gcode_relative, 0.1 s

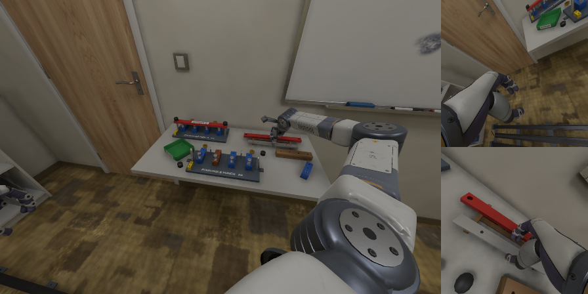R 458 -759 23, 2 2 -100, 61 -79 0, 36, tips 15 21 125, 23 72 126, 6 72 125, -10 41 66, -21 39 60. L 591 202 156, 0 0 -100, -84 54 0, 41, tips 15 -19 124, 24 -75 125, 7 -75 126, -10 -40 66, -21 -39 60. Base. Head -41 37. Camera 116 -57 527, 60 -52 -61, -66 -75 0

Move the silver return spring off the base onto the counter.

T1 G91 G1 X1.8 Y5.3 Z15.0 A0.0 B0.0 C1.2 S28.6
T1 M100 (middle) 0.0 -1.1 0.0
T1 M100 (ring) -1.0 0.0 -0.6
T2 G91 G1 X0.0 Y0.0 Z0.0 A0.0 B0.0 C0.0 S41.1
